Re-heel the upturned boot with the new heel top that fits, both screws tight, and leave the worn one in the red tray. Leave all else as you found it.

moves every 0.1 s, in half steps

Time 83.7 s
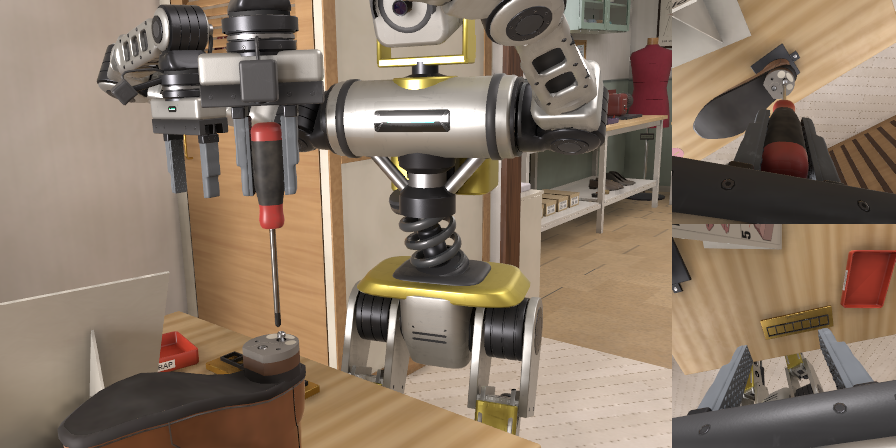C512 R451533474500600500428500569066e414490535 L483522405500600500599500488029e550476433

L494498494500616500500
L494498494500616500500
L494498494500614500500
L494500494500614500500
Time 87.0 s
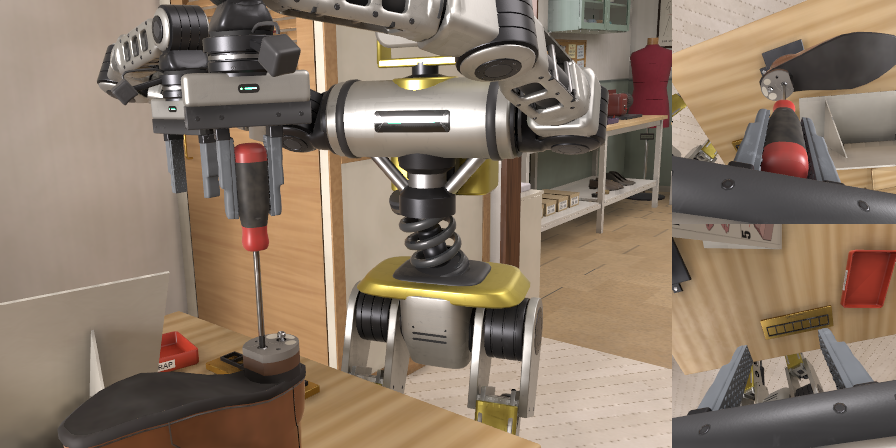C512 R451533474500600500428500569066e414490535 L479527401500600500406500465029e543486432

L500504500500384500500
L500504500500384500500
L498504501500384500500
L498504501500384500500
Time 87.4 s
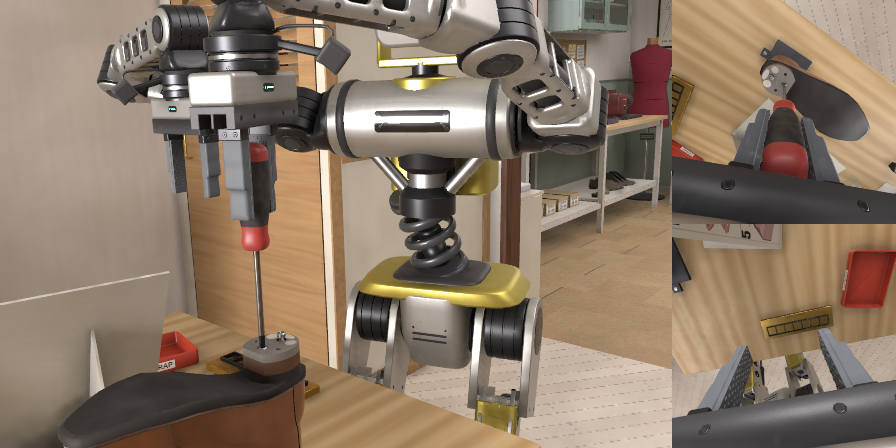C512 R451533474500600500428500569066e414490535 L480527401500600500467500406029e543485432

L498504501500384500500e500492504
L500504500500384500500
L498504501500384500500
L498504501500384500500
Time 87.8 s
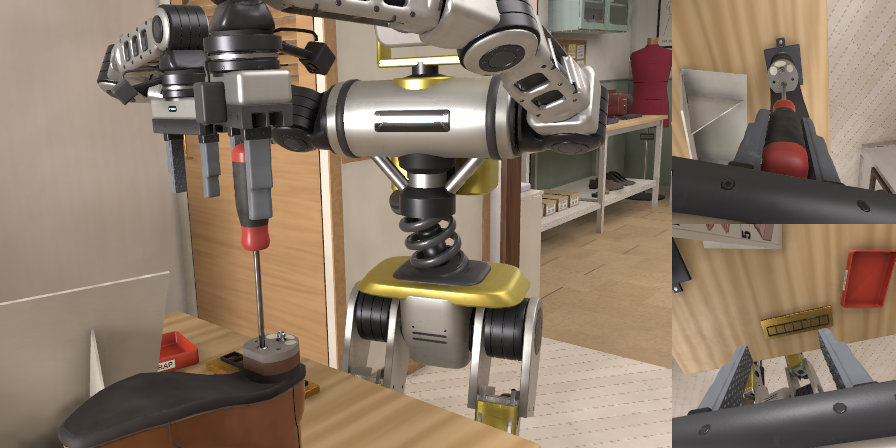C512 R451533474500600500428500569066e414490535 L480527401500600500551500414029e543483433

L498504501500386500500
L498504501500386500500
L498504501500384500500
L500504500500384500500e499490507
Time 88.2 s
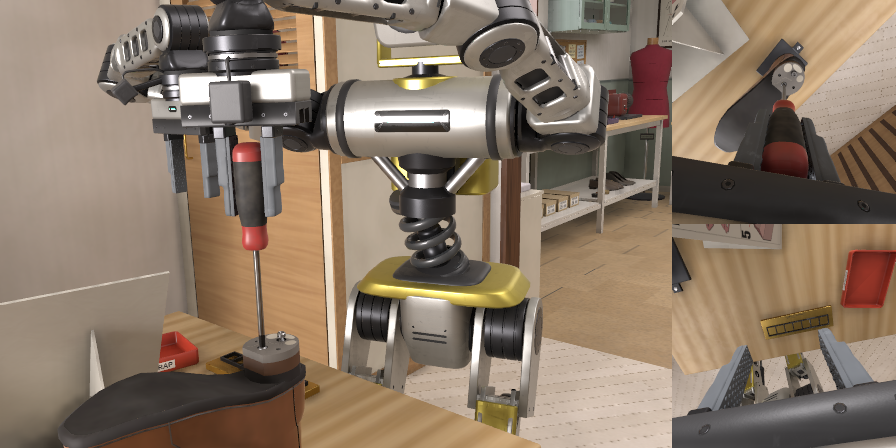C512 R451533474500600500428500569066e414490535 L479527401500600500599500484029e543482433

L500504500500384500500
L497504499500384500500
L497504499500384500500
L497504499500384500500
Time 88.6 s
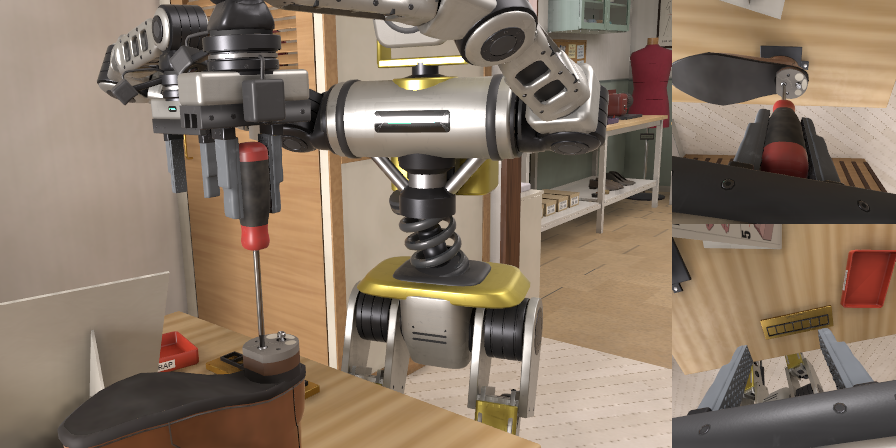C512 R451533474500600500428500569066e414490535 L479527401500600500582500557029e542481435

L500504500500384500500
L500504500500384500500
L499504498500392500500
L499504498500434500500
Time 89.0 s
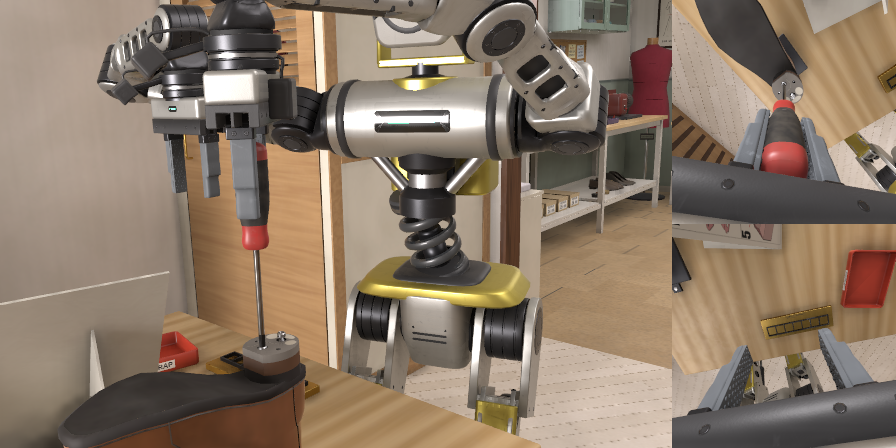C512 R451533474500600500428500569066e414490535 L479526401500600500501500600029e542480436

L500506500500476500500
hold
hold
L497498499502522499500
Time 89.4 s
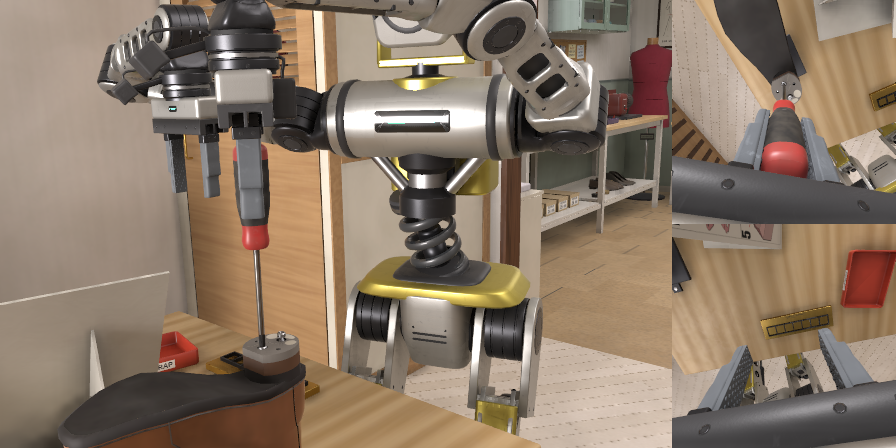C512 R451533474500600500428500569066e414490535 L479526401500600500490500600029e542479436

L497492499502550499500
L500492500500580500500
L501496502498604501500
L501498502500614500500
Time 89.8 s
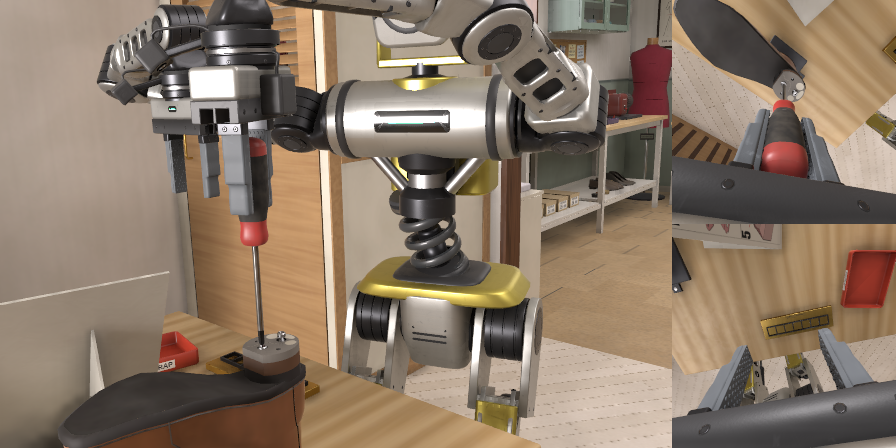C512 R451533474500600500428500569066e414490535 L479525401500600500546500589029e542481436

L500498500500616500500
L500500500500616500500e502498499
L502500499500618500500
L500500500500618500500
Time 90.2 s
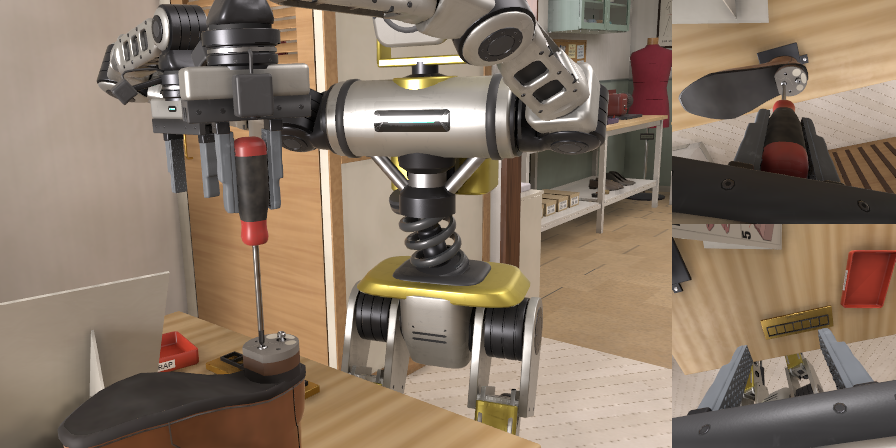C512 R451533474500600500428500569066e414490535 L479525401500600500598500521029e542481435

L500500500500616500500
L500500500500618500500
L503500501500618500500
L502500499500616500500
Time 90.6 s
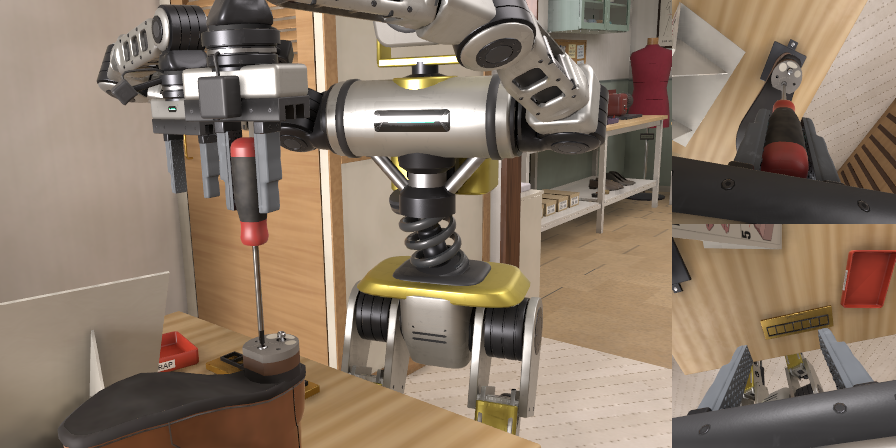C512 R451533474500600500428500569066e414490535 L479525401500600500577500437029e543483434

L499500498500618500500
L500500500500618500500
L500498500500618500500
L500498500500618500500
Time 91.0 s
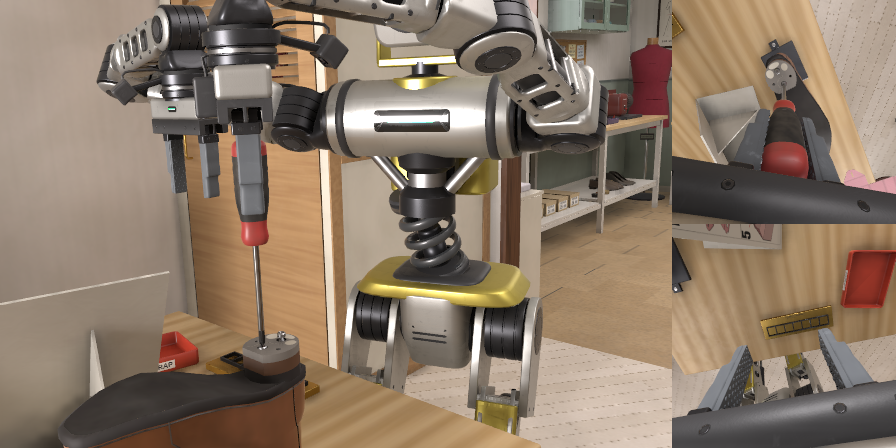C512 R451533474500600500428500569066e414490535 L479525401500600500499500400029e543484433

L500500500500616500500
L500500500500616500500
L499500498500618500500
L499500498500618500500
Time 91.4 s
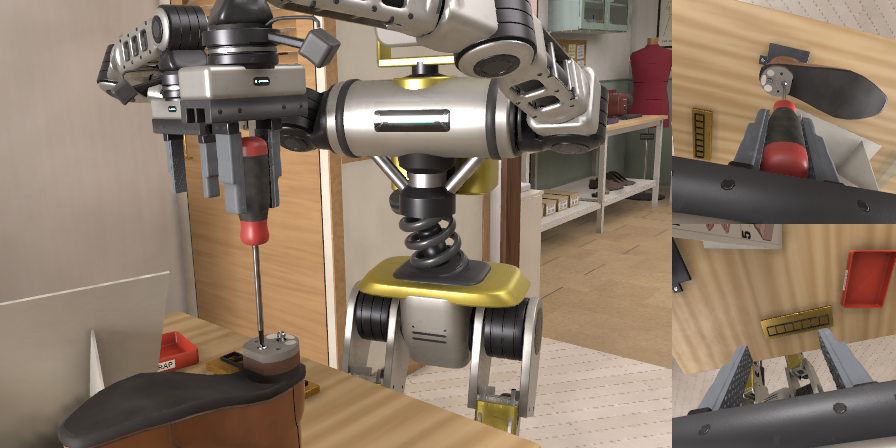C512 R451533474500600500428500569066e414490535 L479525401500600500421500438029e543485432

L498500501500612500500
L500506500500588500500
L500512500499552498500e502500499
L500508500500482500500e501494502
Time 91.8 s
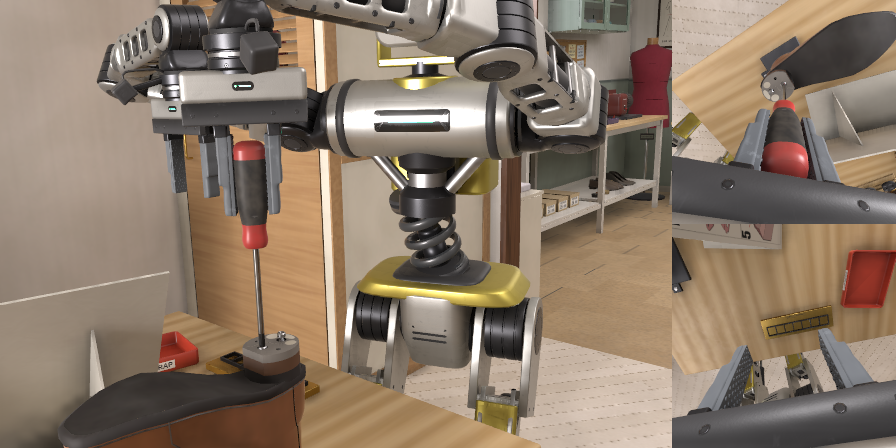C512 R451533474500600500428500569066e414490535 L479526401500600500400500498029e543486432

L500504500500418500500
L500504500500388500500
L500504500500382500500
L500504500500382500500
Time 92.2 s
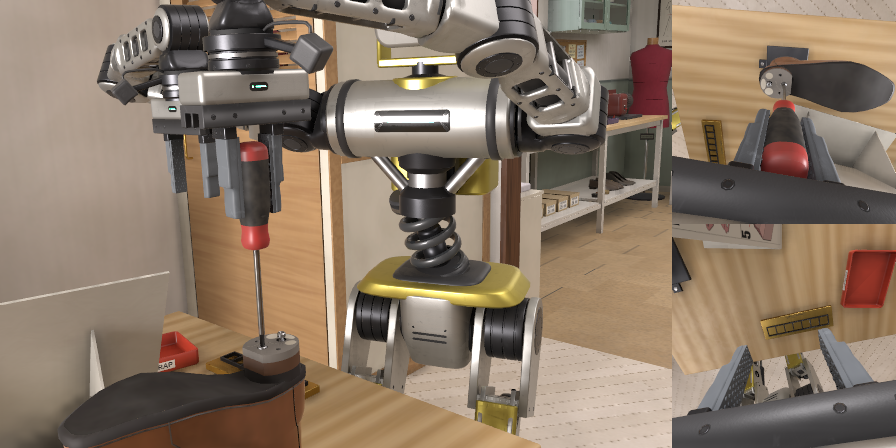C512 R451533474500600500428500569066e414490535 L480526401500600500427500432029e543485432

L498504501500382500500
L498504501500382500500
L498504501500382500500
L500504500500380500500
